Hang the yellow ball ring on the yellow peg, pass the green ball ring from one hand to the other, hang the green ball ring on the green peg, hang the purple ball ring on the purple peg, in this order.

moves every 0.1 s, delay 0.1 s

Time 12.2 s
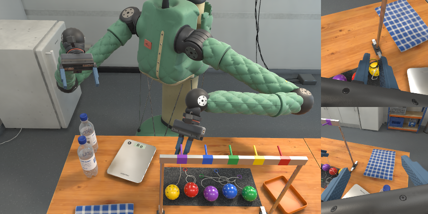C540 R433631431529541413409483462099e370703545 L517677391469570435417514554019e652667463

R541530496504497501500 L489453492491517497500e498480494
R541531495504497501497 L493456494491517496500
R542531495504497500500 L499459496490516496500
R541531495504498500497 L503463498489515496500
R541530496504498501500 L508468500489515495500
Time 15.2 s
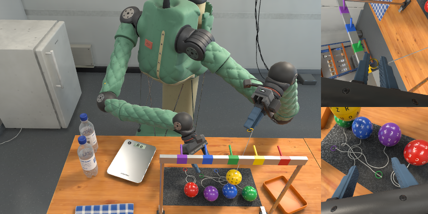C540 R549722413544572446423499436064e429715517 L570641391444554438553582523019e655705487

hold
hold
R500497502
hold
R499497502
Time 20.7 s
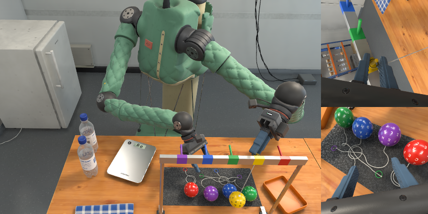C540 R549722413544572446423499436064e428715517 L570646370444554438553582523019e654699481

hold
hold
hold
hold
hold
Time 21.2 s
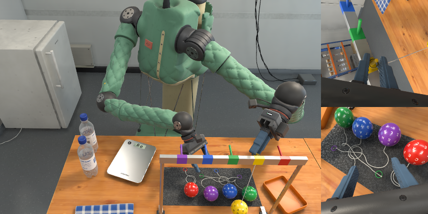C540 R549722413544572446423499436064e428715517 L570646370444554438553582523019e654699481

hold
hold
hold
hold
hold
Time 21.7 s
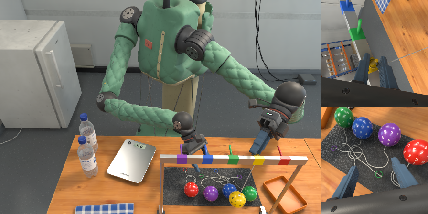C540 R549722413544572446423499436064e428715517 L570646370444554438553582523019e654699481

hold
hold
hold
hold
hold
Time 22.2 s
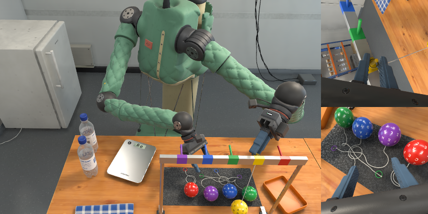C540 R549722413544572446423499436064e428715517 L570646370444554438553582523019e654699481

L499498501500500500515
hold
hold
hold
hold
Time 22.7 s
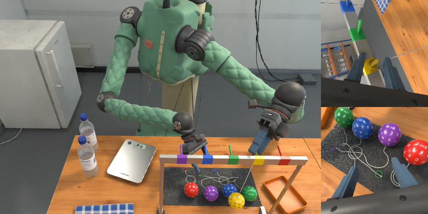C540 R549722413544572446423499436064e428715517 L570646370444554438553582524034e654699481

L501496505
L502495510
L504493516e503503506
L505491522
L505492527501499500500
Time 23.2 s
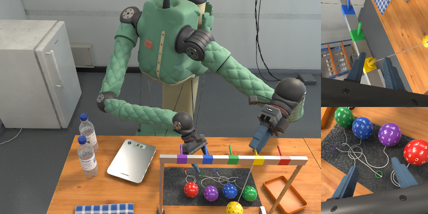C540 R549722413544572446423499436064e428715517 L571645374444554438553582524034e655700483

L506494530503498502500
R500499501501500500500 L505499529507496504500
L503504527511495506500
R500498501 L502509524513494507500
L502512522513493508500
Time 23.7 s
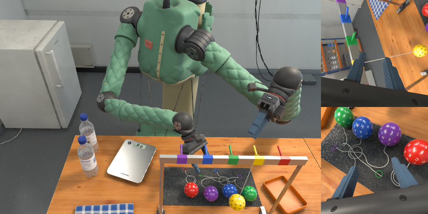C540 R549722413544572447423500436064e429715517 L574645389444558441545581537034e655706487

L501510519512493507500
L500509516511494506500
L500506513509496505500
L500503509505498503500
L500501505502499501500
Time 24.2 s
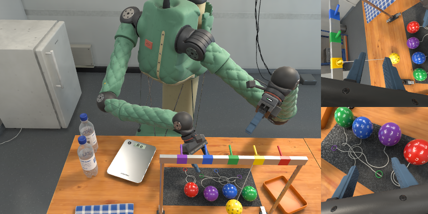C540 R549722413544572447423500436064e429715517 L575651397443562446530577557034e654711492

L500500503501499500500
hold
hold
hold
hold
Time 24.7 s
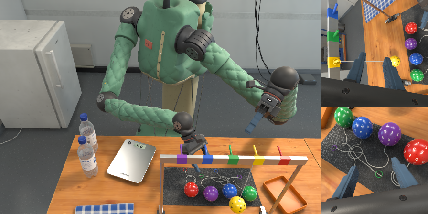C540 R549722413544572447423500436064e429715517 L575651398443563447529576558034e654711492

hold
hold
R500502501499500500463
R500506501
R500511501
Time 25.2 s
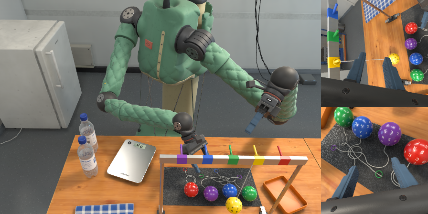C540 R549723413544572446423499436056e429715517 L575651398443563447529576558034e654711492

R501514500
R500517500
R500518501
R500518501500500499500
R500515501
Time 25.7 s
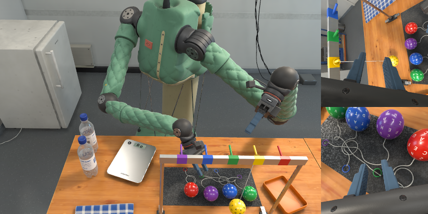C540 R549732412544572446423500436027e429719519 L575651398443563447530576558034e654711492

R500511501
R500508501
R500505501
hold
R500500501
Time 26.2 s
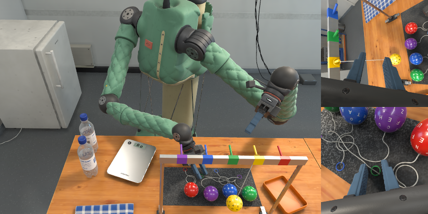C540 R549738412545572446423500436027e429722521 L575651398443563447530576558034e654711492

hold
hold
hold
R500500501500500500496
hold
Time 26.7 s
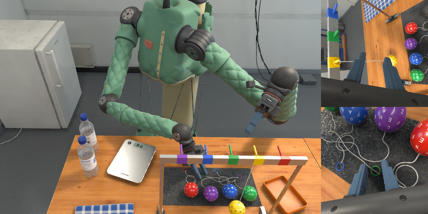C540 R549738412545571446423500436027e429722521 L575651398443563447529576558034e654711492

hold
R500500501500500500496
hold
R500500501500500500496
hold
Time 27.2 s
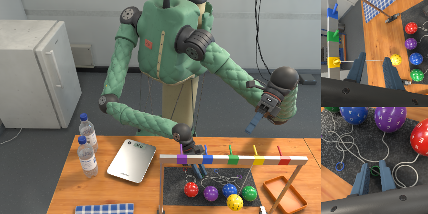C540 R549738412545571446423500436019e429722521 L575651398443563447529576558034e654711492

hold
hold
hold
hold
hold
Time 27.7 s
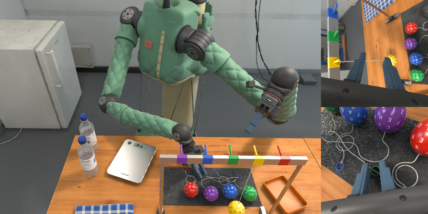C540 R549738412545571446423500436019e429722521 L575651398443563447529576558034e654711492

hold
hold
hold
hold
hold
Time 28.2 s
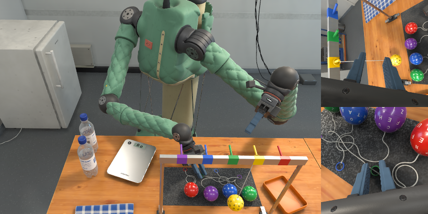C540 R549738412545571446423500436019e429722521 L575651398443563447529576558034e654711492

hold
hold
hold
hold
hold
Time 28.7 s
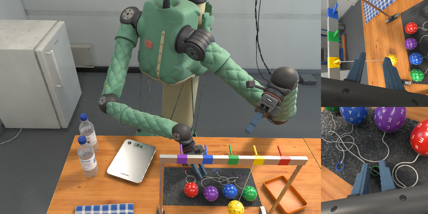C540 R549738412545571446423500436019e429722521 L575651398443563447530576558034e654711492

hold
hold
hold
hold
hold
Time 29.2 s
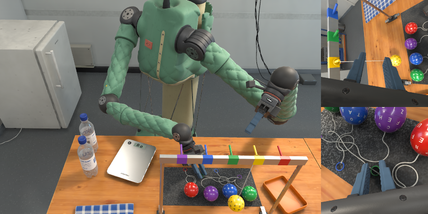C540 R549738412545571446423500436019e429722521 L575651398443563447530576558034e654711492

hold
hold
hold
hold
hold
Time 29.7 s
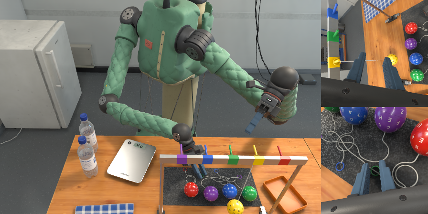C540 R549738412545571446423500436019e429722521 L575651398443563447530576558034e654711492

hold
hold
hold
hold
hold
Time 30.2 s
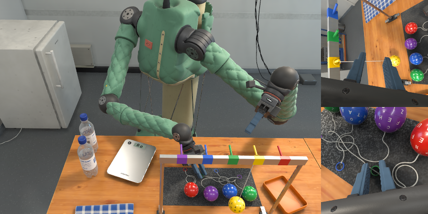C540 R549738412545571446423500436019e429722521 L575651398443563447530576558034e654711492

hold
hold
hold
hold
hold
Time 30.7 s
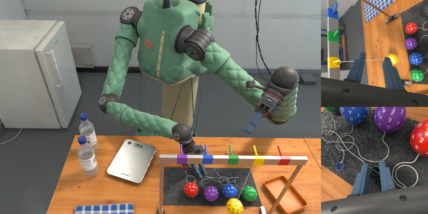C540 R549738412545571446423500436019e429722521 L575651398443563447529576558034e654711492

hold
hold
hold
hold
hold
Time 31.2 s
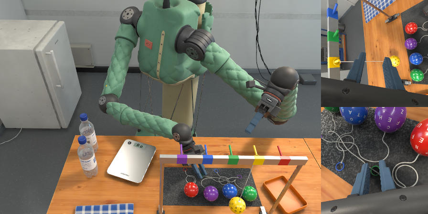C540 R549738412545571446423500436019e429722521 L575651398443563447530576558034e654711492

hold
hold
hold
hold
R500496501501500500500
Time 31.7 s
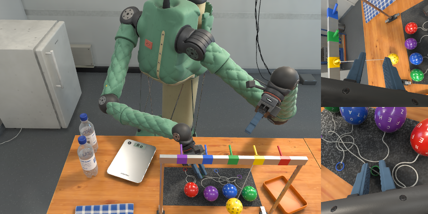C540 R549738412545571446423500436019e429722521 L575651398443563447529576558034e654711492

R500491501502501499500
R501483501502501497500 L501500503501500501500
R501477501503502495500 L501503505503499502500
R501474501505503492500 L503509508506496504500
R502473501507504489500 L504515511509494506500
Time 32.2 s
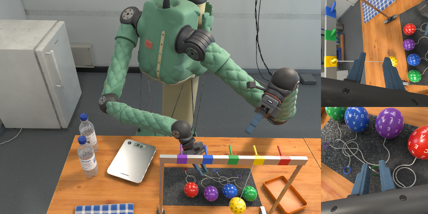C540 R550731412548571448422508438019e430721520 L575653399443564448527574561034e654712493

R503475500509504487500 L505519513511494507500
R504476500510504486500e507498497 L506522514513493507500
R504479500509505486500e501492494 L506524515514493508500
R503479500509505486500e503495496 L506525515514493509500
R504479500510505486500e505498498 L506524515514492508500
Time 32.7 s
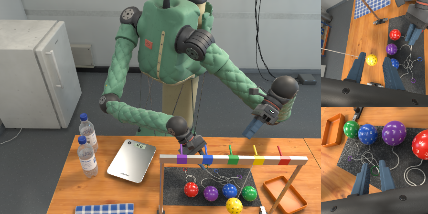C540 R551719411560566455422537449019e431720520 L578666405440566456508560579034e652721501

R505478500510505485500e501493495 L506523515514493507500
R504479501510505485500e502496497 L506523515514493508500
R503481501510505485500e508504501 L507524514514492508500
R505485501509504486500e507503500 L507524515513492508500
R505488500508504487500e501498498 L506523514513493508500
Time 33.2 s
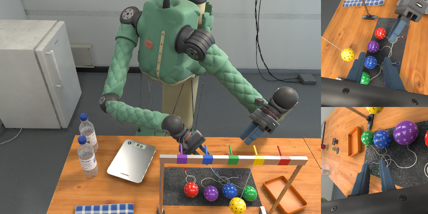C540 R554709411574555461433566466019e431719519 L582680412435568464488537592034e650731513

R504489500509505486500e505503501 L506525514514493508500
R504490500510505485500e505504502 L506525514514493508500
R505490501510505485500e501501500 L506524514513493508500
R504490501509505487500e505505501 L502520511511494507500
R504490501509504486500e508508503 L495516506509495505500e497506511
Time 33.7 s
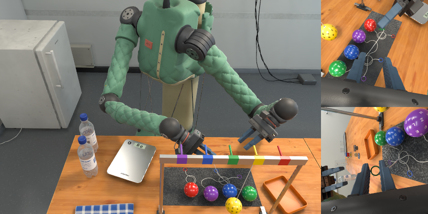C540 R556704410583541462451586486019e430720520 L585694419429565472471510595034e645740526

R505490501510505485500e503502501 L487512502507496503500
R504490500510505485500e504504502 L480507497504498502500
R504490501509505486500e511511505 L475502493
R504492501508504487500e508507503 L474499492
R504492501507504490500e500498499 L478499494
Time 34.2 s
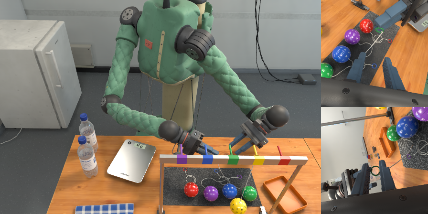C540 R559699410589525461475597506019e432725523 L575699418427564475467500594034e644742526

R502494501505503493500e501498498 L484499496
R502495502503501495500 L490498499
L496498500
R500498502501500499500 L499498501
hold
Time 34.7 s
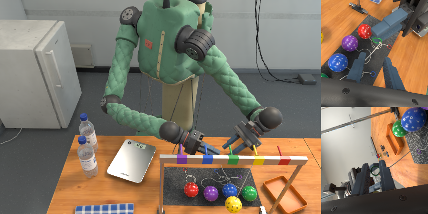C540 R560697410590519460486598514019e432725523 L569699416428564475467500594034e643742522

hold
L500498501
hold
R500498501
hold
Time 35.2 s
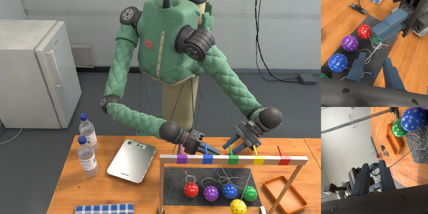C540 R560698410590519460486598514019e432725523 L569699416427564474467500594034e643742522

hold
hold
hold
hold
hold
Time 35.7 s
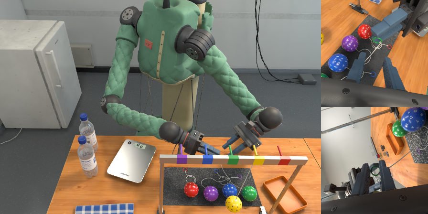C540 R560697410590519460486598514019e432725523 L569699416427564474467500594034e643742522

hold
hold
hold
hold
hold
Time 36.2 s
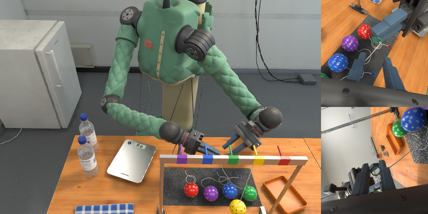C540 R560697410590519460486598514019e432725523 L569699416427564474467500594034e643742522

hold
hold
hold
hold
hold
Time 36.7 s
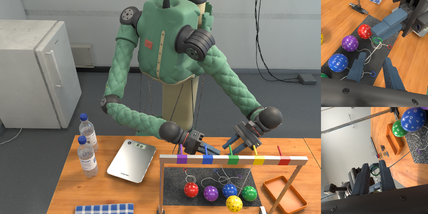C540 R560697410590519460486598514019e432725523 L569699416427564474467500594034e643742522

hold
hold
hold
hold
hold
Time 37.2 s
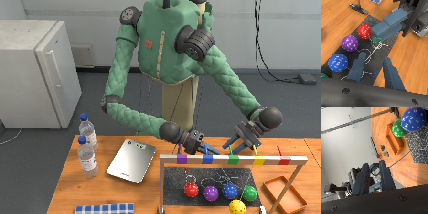C540 R560698410590519460486598514019e432725523 L569699416427564474467500594034e643742522

hold
hold
hold
hold
hold
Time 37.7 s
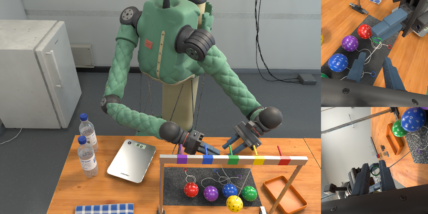C540 R560697410590519460486598514019e432725523 L569699416427564474467500594034e643742522

hold
hold
hold
hold
hold
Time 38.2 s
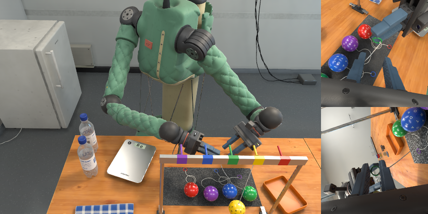C540 R560697410590519460486598514019e432725523 L569699416427564474467500594034e643742522

hold
hold
hold
hold
hold
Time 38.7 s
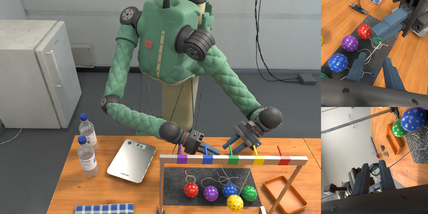C540 R560697410590519460486598514019e432725523 L569699416427564474467500594034e643742522

hold
hold
hold
hold
hold
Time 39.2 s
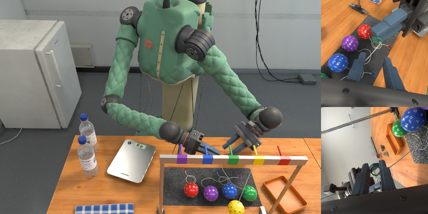C540 R560697410590519460486598514019e432725523 L569699416427564474467500594034e643742522

L497498500
L494498499500500500497
L491498498
L488498497
L487498497
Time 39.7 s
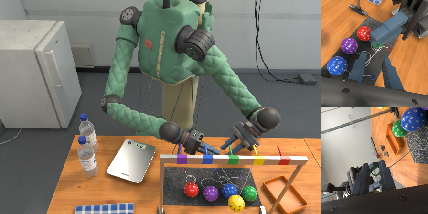C540 R560698410590519460486598514019e432725523 L566699414428564475467500594031e643741521

L488498497500499500500
L491498497
L493498498
hold
hold
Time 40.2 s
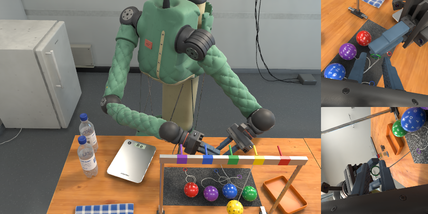C540 R560698410590519460486598514019e432725523 L561699412428564474466500594031e642741517

L500498502500500500496
hold
L500498501500500500496
hold
L500498501500500500496
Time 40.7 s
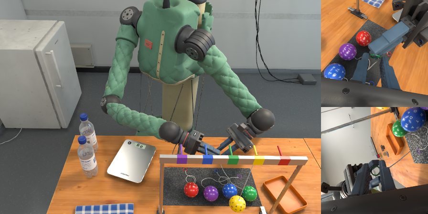C540 R560697410590519460486598514019e432725523 L561699412428564474466500594023e642741517

hold
L500498501500500500496
hold
hold
hold
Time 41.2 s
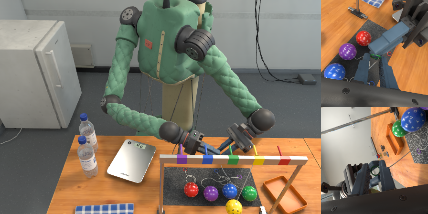C540 R560697410590519460486598514019e432725523 L561699412428564474466499594019e642740517

hold
hold
hold
hold
hold
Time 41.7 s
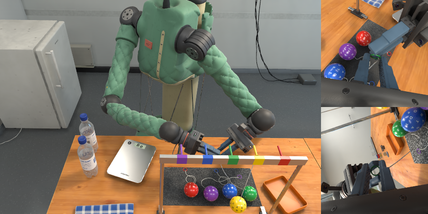C540 R560697410590519460486598514019e432725523 L561699412428564474466499594019e642740517

hold
R500498502499500500515
hold
R500498502500500500500
hold
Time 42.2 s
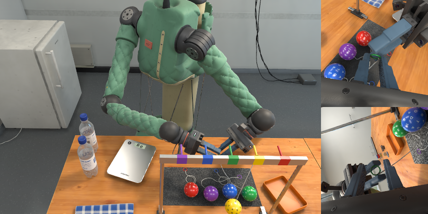C540 R560697410590518459486598514034e432725523 L561699412428564474466499594019e642740517

L500498502
R496498501
R491497501
R483496500
R475495500499500501500
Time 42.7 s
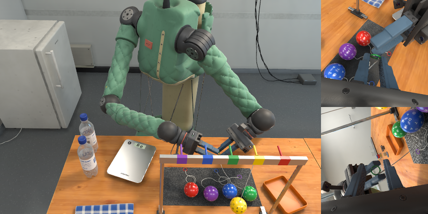C540 R556697410589519459486598514034e429725524 L561699412428564474466499594019e642740517

R470494501498500503500 L499495501
R469494504496499506503 L500492501
R470494507494498510500 L504486499499498500500
R472494510493498513500 L508481497500496499500
R473494512491498516500 L516474491501493499500
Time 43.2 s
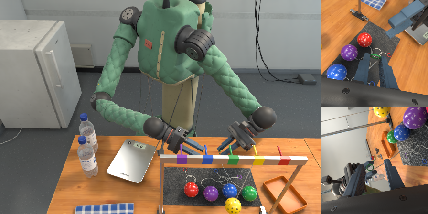C540 R540695412587528459472596505037e414720525 L562694411429565472463500593019e643738514

R474495513491498517500 L525469485501490499500
R475495513491498516500 L532467482500489499500
R474495513491497516504 L537464478500489499500
R474494513491497516500 L538463477501489499500
R475495513491498516505 L536463478501489499500
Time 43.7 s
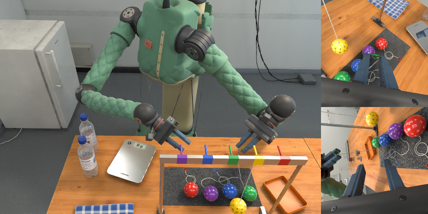C540 R527693418578544456446584489041e399709526 L578678402436566461448499585019e647731507

R475495514491498517500 L533462478501488499500
R475495514491497516500 L528462480501488498500
R474495513490497516500 L517462485500488498500
R475496513491498516503 L505464491500489499500
R475495513491498516500 L493467499500489499500
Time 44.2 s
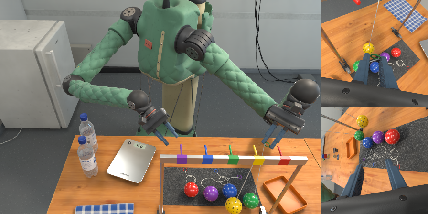C540 R513692424564558450425560473045e384695528 L592659391447568450430498572019e652717496

R475495514491498516500 L484469505501488499500
R476496514491498516500 L475473510501489499500
R475496513491498516504 L469478513501489499500
R475496513491498517500 L465483513501489499500
R475495513491498517500 L462486510500489499500
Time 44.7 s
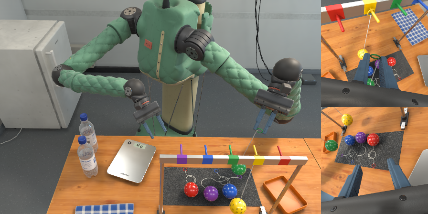C540 R499690431547566441412529462049e372683532 L580645394460570441416499555019e655704486

R477496513492498515500e484476507 L463490505500489499500
R479497512493498513500 L465493499501489499500
R485497509494498510500 L471496495501489500500
R491498506496499507500 L476498493501489500500
R496497503 L480498495501490499500
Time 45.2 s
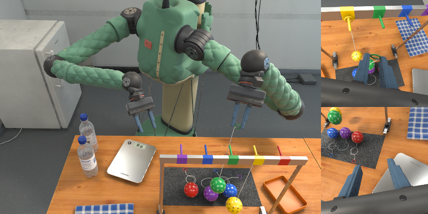C540 R488689436533567433410501457049e364671537 L562642394475572435407499536019e656688476

R499498502500500501500 L483498498501490499500
L486498503500492499500
L488498506500495500500
R500498502 L493497505
hold
